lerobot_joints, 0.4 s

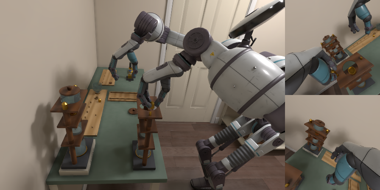R joints 132 24 -80 98 75 -91 73, 750 65 350, -14 5 -99, 99 1 -14, 62, tips 21 20 153, 33 103 155, 9 100 154. L joints 121 71 -65 124 76 -86 47, 645 308 351, 1 1 -100, -100 7 -1, 8, tips 21 -42 153, 34 -69 155, 9 -71 154. Torso joints 382. Base. Camera 745 845 679, -10 -87 -49, -99 7 8
{"right_j1.pos": 131.6, "right_j2.pos": 24.2, "right_j3.pos": -80.2, "right_j4.pos": 97.5, "right_j5.pos": 74.6, "right_j6.pos": -91.5, "right_j7.pos": 72.7, "right_grip.pos": 52, "right_thumb_x.pos": 21.3, "right_thumb_y.pos": 19.6, "right_thumb_z.pos": 153.4, "right_index_x.pos": 33.2, "right_index_y.pos": 103.3, "right_index_z.pos": 154.5, "right_middle_x.pos": 8.8, "right_middle_y.pos": 99.7, "right_middle_z.pos": 154.3, "left_j1.pos": 121.4, "left_j2.pos": 71.2, "left_j3.pos": -65.4, "left_j4.pos": 123.8, "left_j5.pos": 76.0, "left_j6.pos": -85.7, "left_j7.pos": 47.1, "left_grip.pos": 7, "left_thumb_x.pos": 21.3, "left_thumb_y.pos": -41.8, "left_thumb_z.pos": 152.8, "left_index_x.pos": 34.3, "left_index_y.pos": -69.3, "left_index_z.pos": 154.8, "left_middle_x.pos": 8.7, "left_middle_y.pos": -71.2, "left_middle_z.pos": 154.1, "t1.pos": 382.0, "forward.pos": 0.0, "left.pos": 0.0, "turn_left.pos": 0.0}

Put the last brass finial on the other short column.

{"right_j1.pos": 127.3, "right_j2.pos": 31.4, "right_j3.pos": -82.5, "right_j4.pos": 98.8, "right_j5.pos": 69.2, "right_j6.pos": -84.8, "right_j7.pos": 65.9, "right_grip.pos": 28, "right_thumb_x.pos": 21.3, "right_thumb_y.pos": 32.2, "right_thumb_z.pos": 153.4, "right_index_x.pos": 33.2, "right_index_y.pos": 85.7, "right_index_z.pos": 154.5, "right_middle_x.pos": 8.8, "right_middle_y.pos": 85.3, "right_middle_z.pos": 154.3, "left_j1.pos": 121.0, "left_j2.pos": 71.2, "left_j3.pos": -65.6, "left_j4.pos": 124.0, "left_j5.pos": 75.7, "left_j6.pos": -85.4, "left_j7.pos": 47.3, "left_grip.pos": 0, "left_thumb_x.pos": 22.3, "left_thumb_y.pos": -49.8, "left_thumb_z.pos": 150.8, "left_index_x.pos": 33.3, "left_index_y.pos": -66.3, "left_index_z.pos": 153.8, "left_middle_x.pos": 8.7, "left_middle_y.pos": -67.2, "left_middle_z.pos": 152.1, "t1.pos": 383.7, "forward.pos": 0.1, "left.pos": 0.1, "turn_left.pos": 0.0}
